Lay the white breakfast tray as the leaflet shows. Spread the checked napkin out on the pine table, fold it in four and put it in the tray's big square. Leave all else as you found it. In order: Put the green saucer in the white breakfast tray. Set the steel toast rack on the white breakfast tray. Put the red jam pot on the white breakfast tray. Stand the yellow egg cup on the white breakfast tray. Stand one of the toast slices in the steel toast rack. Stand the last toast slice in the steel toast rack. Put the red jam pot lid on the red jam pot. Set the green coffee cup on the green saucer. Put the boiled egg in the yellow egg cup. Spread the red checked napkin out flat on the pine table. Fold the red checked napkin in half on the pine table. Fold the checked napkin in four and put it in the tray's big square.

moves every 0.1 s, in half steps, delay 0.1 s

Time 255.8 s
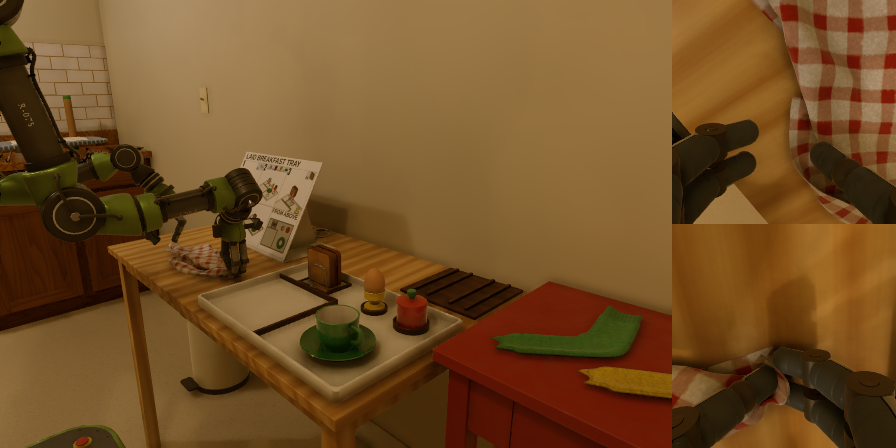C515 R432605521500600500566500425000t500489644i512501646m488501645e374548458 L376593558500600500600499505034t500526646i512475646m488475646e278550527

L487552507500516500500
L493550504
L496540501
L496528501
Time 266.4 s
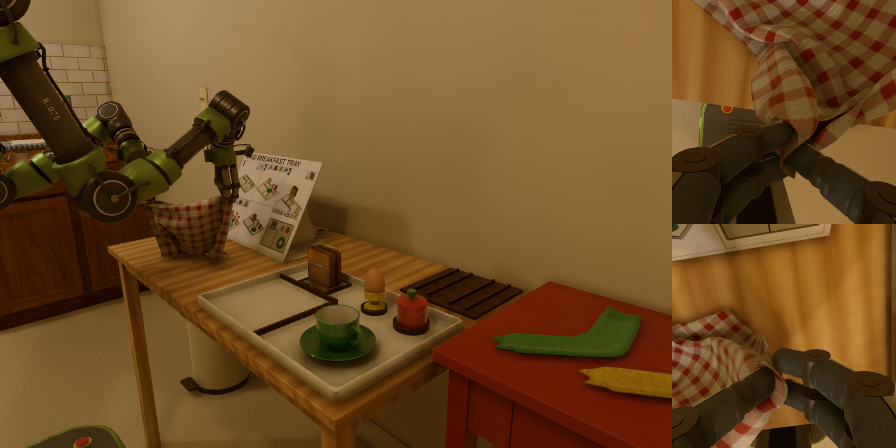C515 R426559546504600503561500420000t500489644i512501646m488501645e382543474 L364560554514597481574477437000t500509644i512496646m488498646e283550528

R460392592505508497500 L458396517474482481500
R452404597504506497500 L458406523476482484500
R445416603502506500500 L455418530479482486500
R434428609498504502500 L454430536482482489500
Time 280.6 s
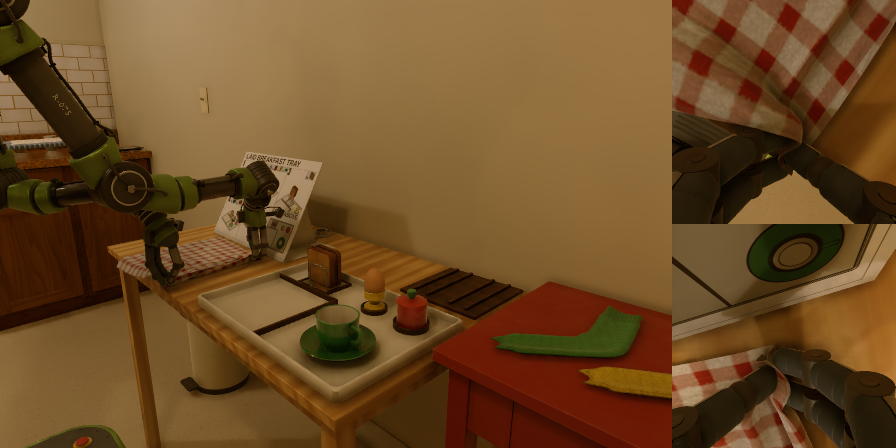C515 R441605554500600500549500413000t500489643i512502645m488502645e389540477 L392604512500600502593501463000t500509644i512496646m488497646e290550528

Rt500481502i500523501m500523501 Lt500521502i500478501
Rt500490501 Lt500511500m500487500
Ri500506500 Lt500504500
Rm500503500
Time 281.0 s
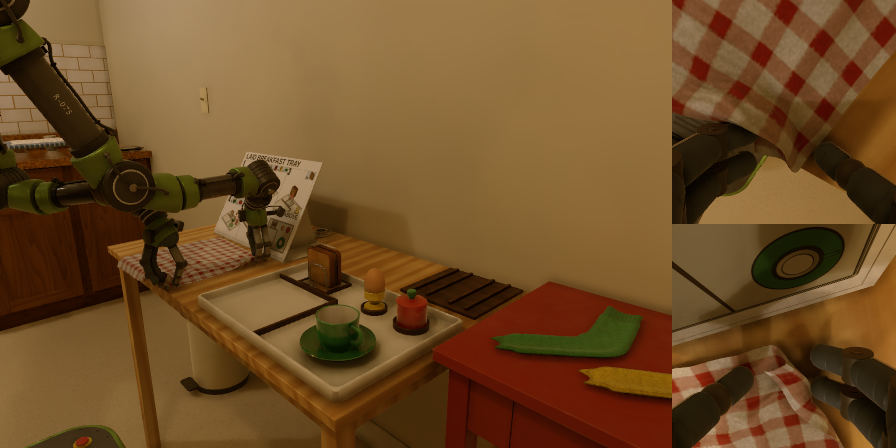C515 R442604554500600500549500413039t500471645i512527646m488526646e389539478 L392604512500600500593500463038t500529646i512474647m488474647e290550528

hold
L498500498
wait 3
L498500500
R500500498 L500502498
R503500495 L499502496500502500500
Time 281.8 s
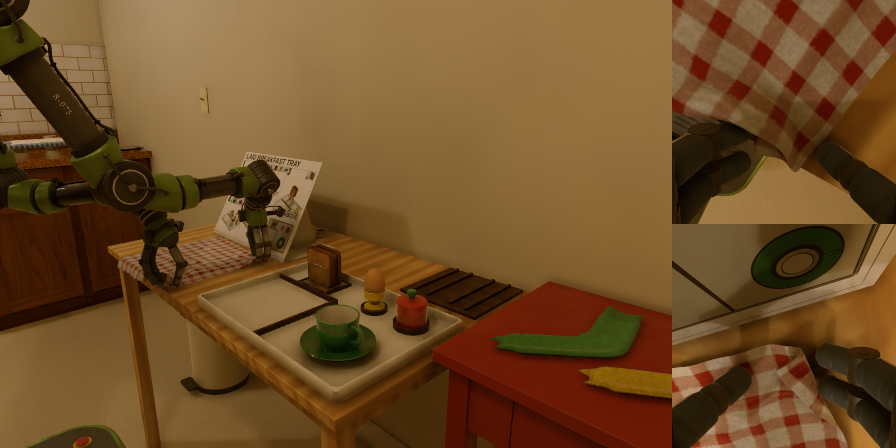C515 R442604554500600500549500413042t500470645i512529646m488529646e389539478 L392604511500600500593500463042t500530646i512471647m488471647e290550528

R510500488 L500500492500504500500
R518498480 L503498483498510500500
R525498472498502500500 L505492476498516500500
R532498467 L507484472498518498500
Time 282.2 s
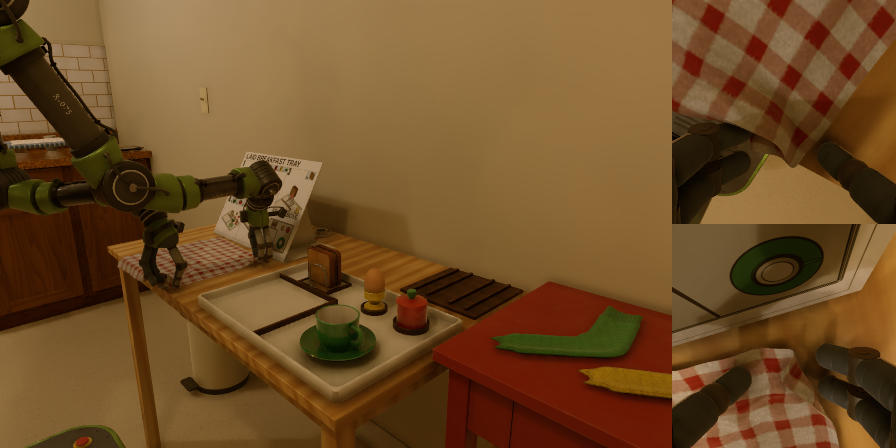C515 R444604552500600500549500413042t500470645i512529646m488529646e390539477 L393605510499600500592500460042t500530646i512471647m488471647e291550528

R534492467 L505472476500518498500
R532482469 L502460489
R525470472 L496454511500502500500
R512460479500504500500 L487458537498492500500
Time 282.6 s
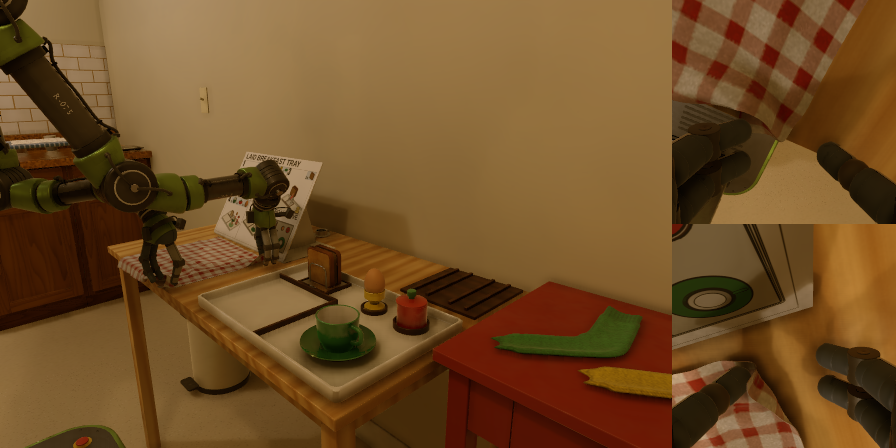C515 R449603547500600500548500412042t500470645i512529646m488529646e392539476 L394600507500600499588500453042t500530646i512471647m488471647e293550528

R496456482500510500500 L478468564498482500500
R481458486500518500500 L469480590500476500500
R464466483500526500500 L465488607500470500500
R451476481500536500500 L460494616502468500500
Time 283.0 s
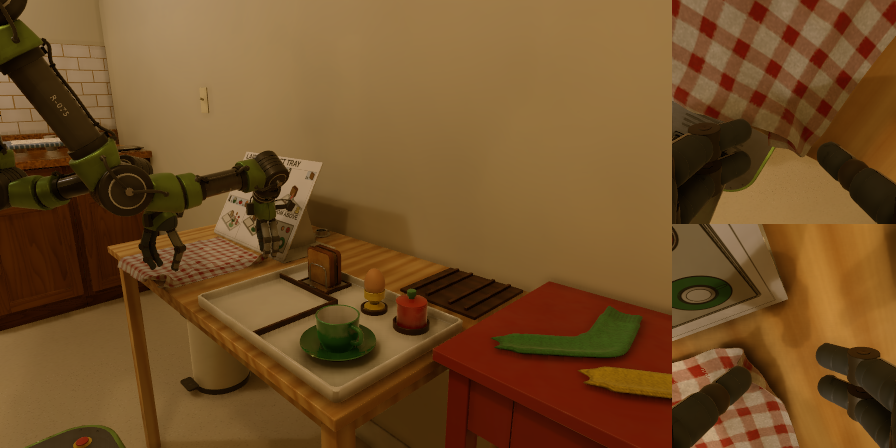C515 R449597544500600500543500410042t500470645i512529646m488529646e390540474 L391595517500600498592499461042t500530646i512471647m488471647e290550529

R442486477500542500500 L459496621500466500500
R438492476500546500500 L459498621502466502500
R436496474500548500500 L460498623502466502500
R436498474500548500500 L460498623502466502500
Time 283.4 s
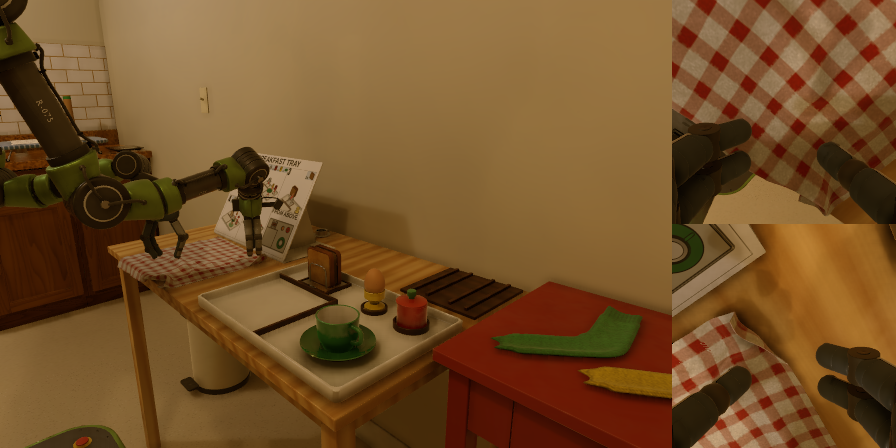C515 R440594541500600500521500402042t500470645i512529646m488529646e381545467 L385595536500600498598500479042t500530646i512471647m488471647e283550529

R436498474500548500500 L460498623502466500500
R436498474500548500500 L459498621502466500500
R436498474500548500500 L460498623502466500500
R436498474500550500500 L460498623502466500500
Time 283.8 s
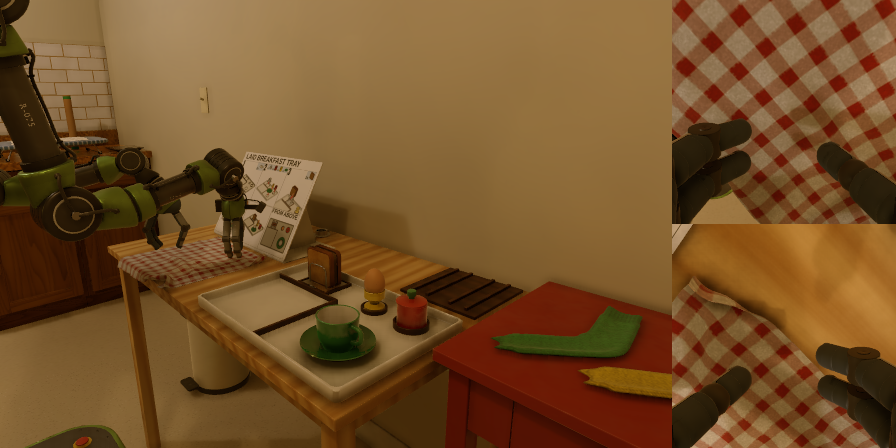C515 R430594537500600500495500400042t500470645i512529646m488529646e370548459 L379595556500600498600500497042t500530646i512471647m488471647e281550528

R438498474500548500500 L461498618502466500500
R442498477500544500500 L465498607502470500500
R451498479502536500500 L470498592500474502500
R462498485500528500500 L477498568500480502500
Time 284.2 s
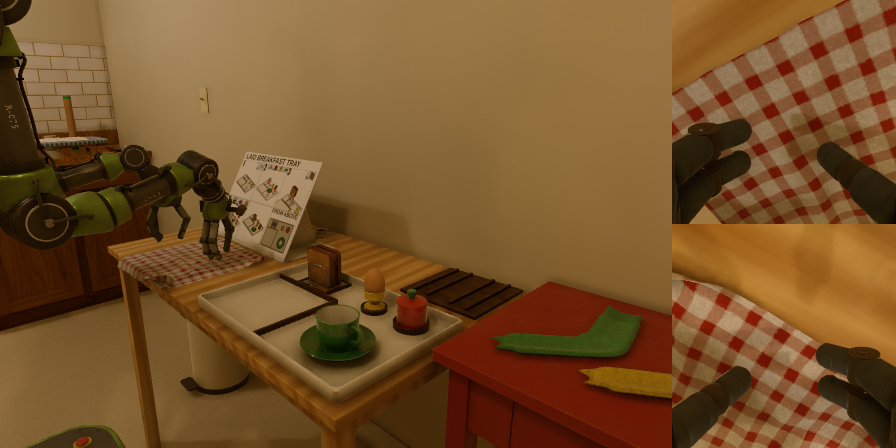C515 R420594533500600500469500405042t500470645i512529646m488529646e362550451 L374594575501600499599499515042t500530646i512471647m488471647e282550528

R475498489500518500500 L485498546
R487498495500510500500 L491498524502492500500
hold
hold
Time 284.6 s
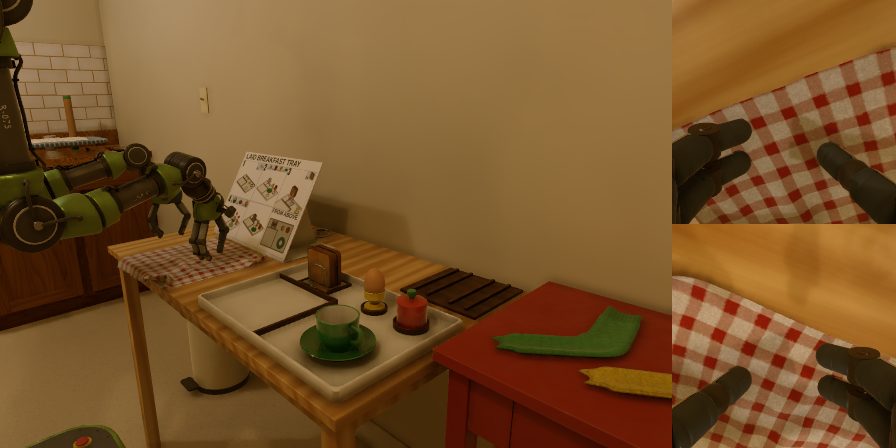C515 R416594532500600500460500409042t500470645i512529646m488529646e358550447 L371594583501600499597500523042t500530646i512471647m488471647e285550529

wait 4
R498500500 L500498500
hold
hold
hold
R506502509500498500500 L510502508500504500500
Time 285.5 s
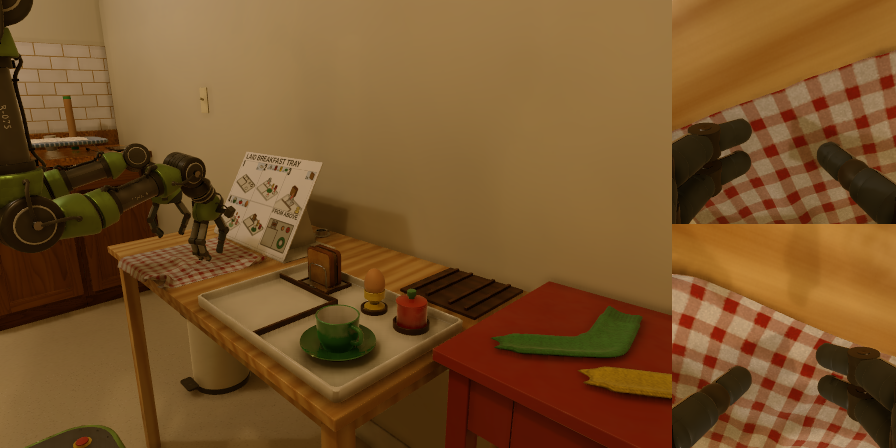C515 R416594532500600500459500409042t500470645i512529646m488529646e358550447 L371594583501600499597500523042t500530646i512471647m488471647e285550529

R517504521500492500500 L522504518500508500500
R535508542500486500500 L546508534500514500500
R553512561500478500500 L567510550500520502500
R566514574500474500500 L584514560502524502500
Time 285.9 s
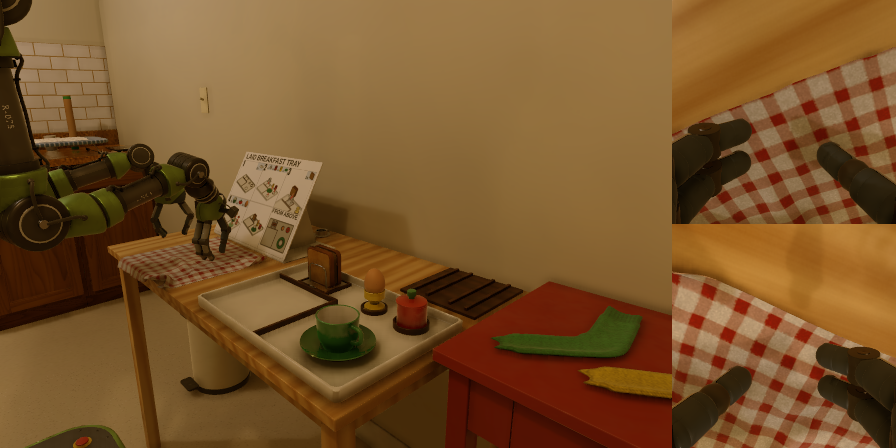C515 R418595534500600500461500408042t500470645i512529646m488529646e361550450 L373595584501600499598500521042t500530646i512471647m488471647e288550532

R569516578500472500500 L588516564502524500500
R559522568502476500500 L577520556502522500500
R545526552502482498500 L560524543502518500500
R527532531502488498500 L538530527
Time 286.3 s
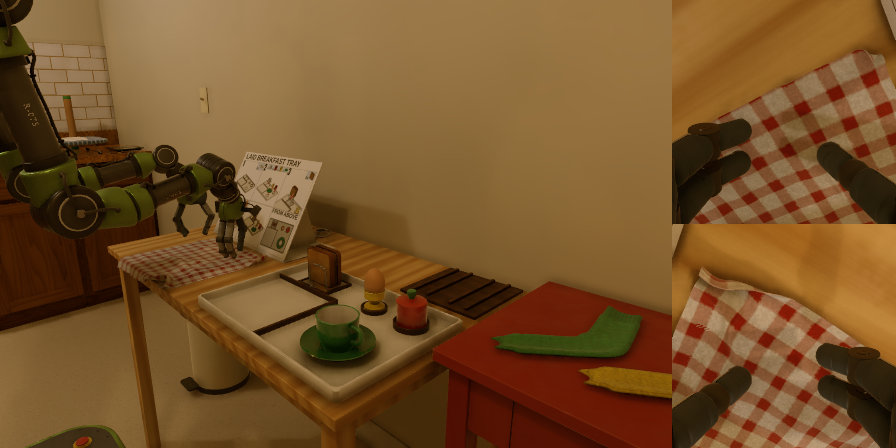C515 R429598547499600499476499403042t500470645i512529646m488529646e371548463 L388598595499600499600501507042t500530646i512471647m488471647e301547542

R513536516 L519534512
R503532505 L507532505
R500524500 L500526500
R500514500 L500516500
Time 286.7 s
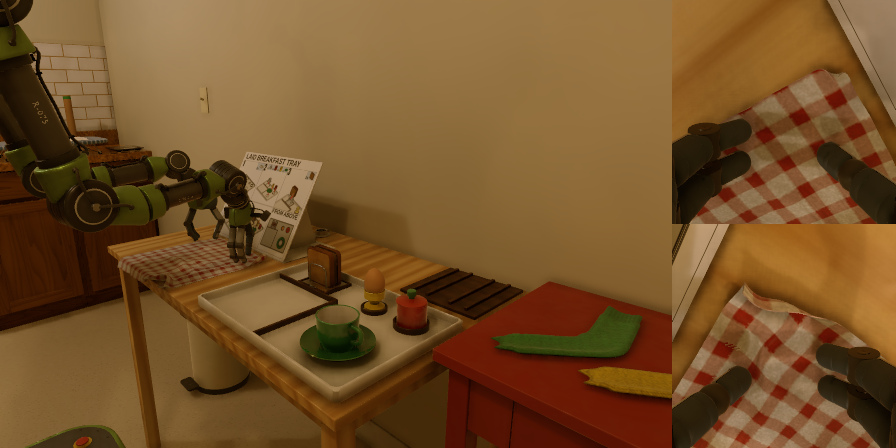C515 R433604551500600500481500402042t500470645i512529646m488529646e374547467 L393603598499600500600501502042t500530646i512471647m488471647e307546546

hold
hold
hold
hold
hold
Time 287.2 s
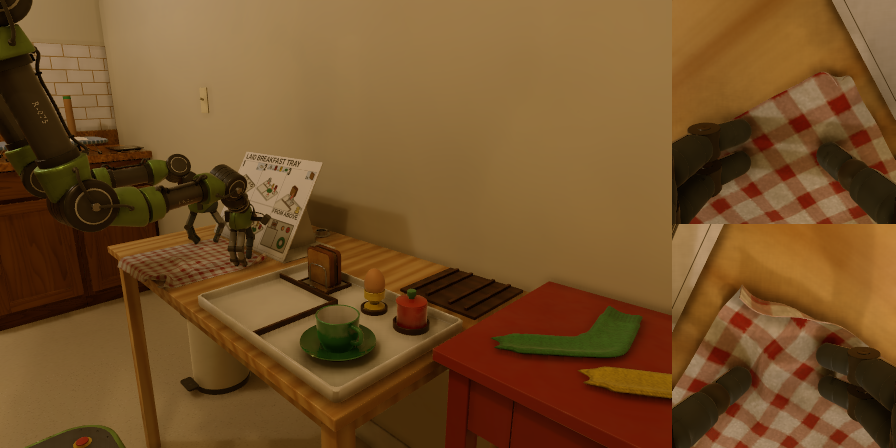C515 R433605551500600500481500402042t500470645i512529646m488529646e374546467 L393605598500600500600500502042t500530646i512471647m488471647e307546546

Li500501500
R498500498m500499500
R500502500 L498502498
R502502502
R509502506 L503502504
R517500511i500500501 L506502507
R519502512 L508502511
R519502512m500500501 L508500511
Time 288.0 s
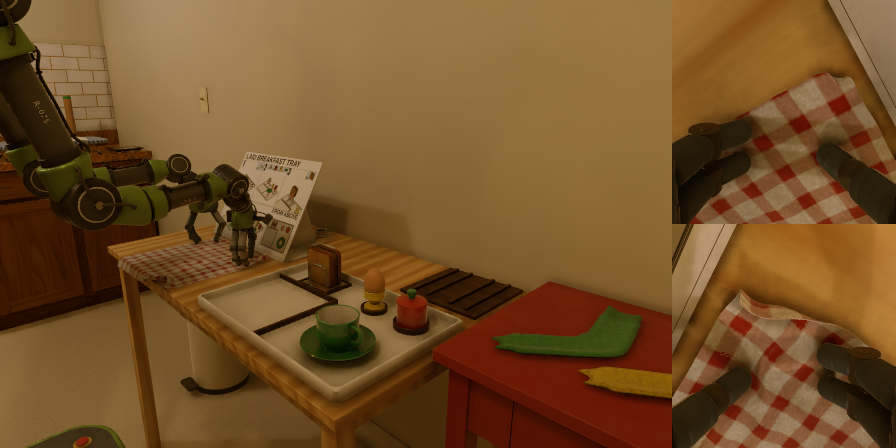C515 R434605552500600500481500402042t500470645i512529647m488529646e376546468 L394605599500600500600500502041t500530646i512471647m488471647e307546546

L506500509
hold
Ri500499500
Rm500500499
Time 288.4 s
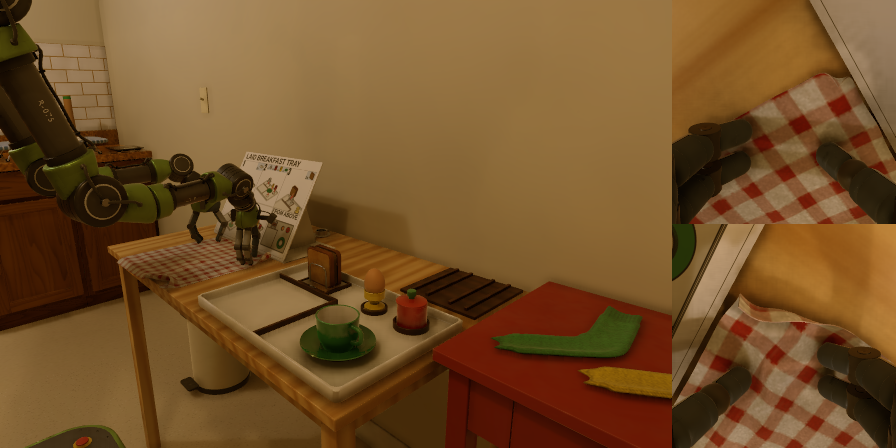C515 R437605554500600500481500402042t500470645i512529647m488529647e378545470 L395605600500600500600500502041t500530646i512471647m488471647e309545547

hold
Ri500499500 Lt500500499
R497498496
R497488495 L500496498
R492474491500498500500 L500488498t500500501
R487458486500496502500 L498478498i500499500
R476452472500488502500 L498470498
